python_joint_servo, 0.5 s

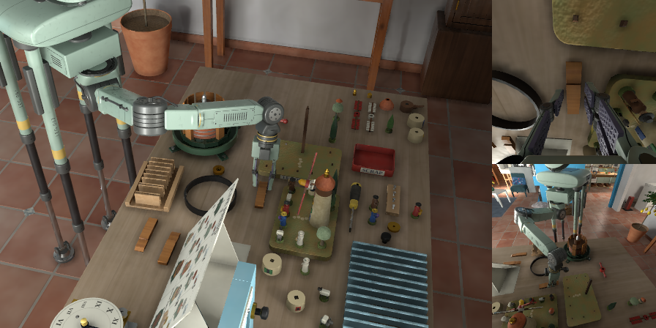R joints 17 109 -102 87 -82 88 -56, 769 195 45, 13 -21 -97, 83 56 -1, 36. Torso joints 612. Base. Camera 1572 -804 1251, -49 56 -66, 74 67 2
arm.servo_j([0.291, 1.894, -1.785, 1.520, -1.437, 1.535, -0.982])
arm.gripper.move(0.036)
torso.move(0.612)
base.move(0.000, 0.000, 0.000)

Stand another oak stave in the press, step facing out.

arm.servo_j([0.288, 1.871, -1.805, 1.525, -1.457, 1.514, -0.964])
arm.gripper.move(0.017)
